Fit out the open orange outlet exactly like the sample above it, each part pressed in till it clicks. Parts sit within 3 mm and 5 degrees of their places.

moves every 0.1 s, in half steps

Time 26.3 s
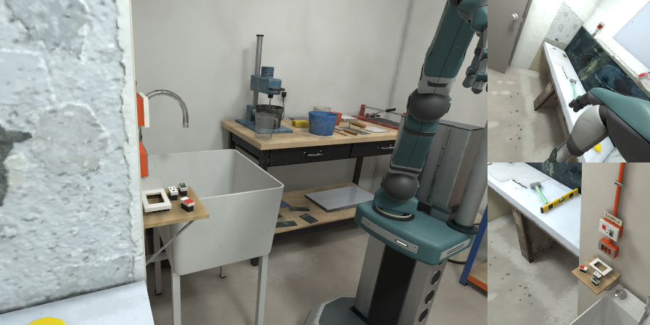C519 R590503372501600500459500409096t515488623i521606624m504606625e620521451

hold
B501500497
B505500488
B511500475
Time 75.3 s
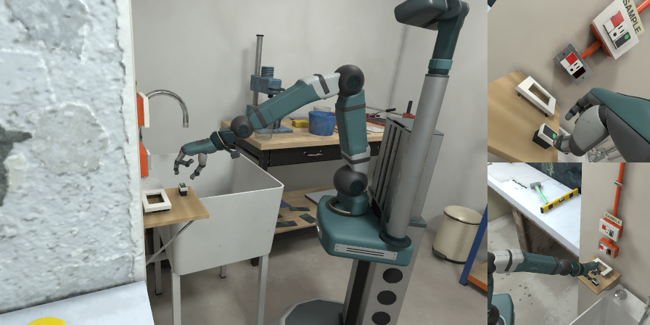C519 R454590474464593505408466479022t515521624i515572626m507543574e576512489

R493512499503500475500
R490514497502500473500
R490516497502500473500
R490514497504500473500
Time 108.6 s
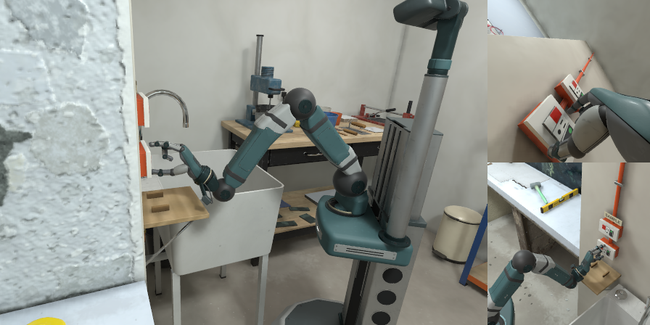C519 R437571453402501479499400500046t517506625i516591626m507544574e541529480

R575486537503504481500t499502499i499496499
R578482538506504467500t498503500i498494500
R574480535507504465500
R561482529506504467500
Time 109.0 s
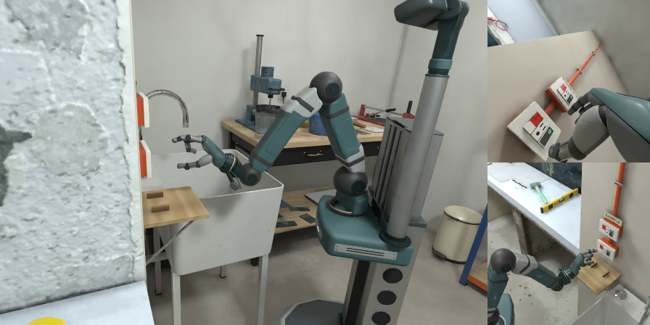C519 R454569461404520482480402496042t515508625i515586625m507544574e563516485

R542488520505502474500i500499500
R529492514504502483500
R514496509501502491500
hold
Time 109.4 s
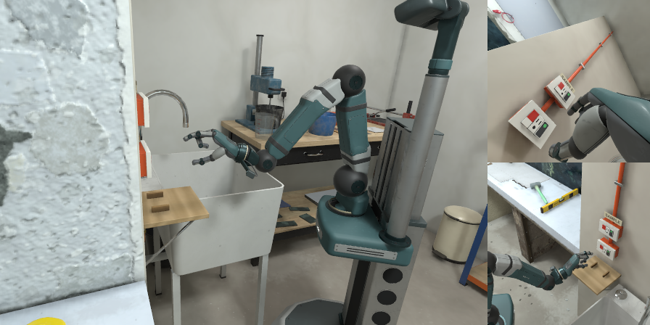C519 R461567464407533484467406494041t515508625i515585625m507544574e578512488

hold
R500500500500500500500
R500500500
hold
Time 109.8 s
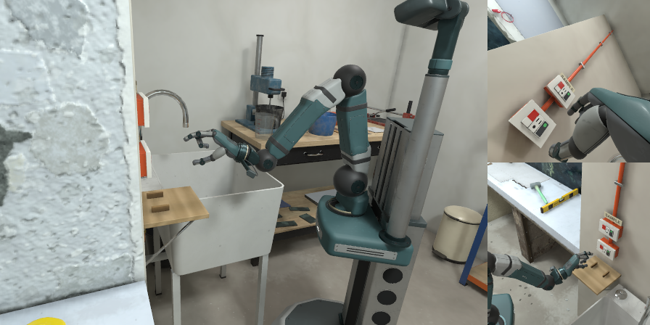C519 R461567464407534484467406494041t515508625i515585625m507544574e578511488

hold
hold
hold
hold
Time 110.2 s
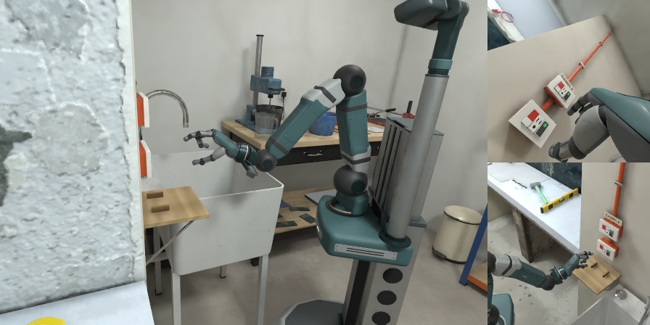C519 R461567464407534484467406494041t515508625i515585625m507544574e578511488

done
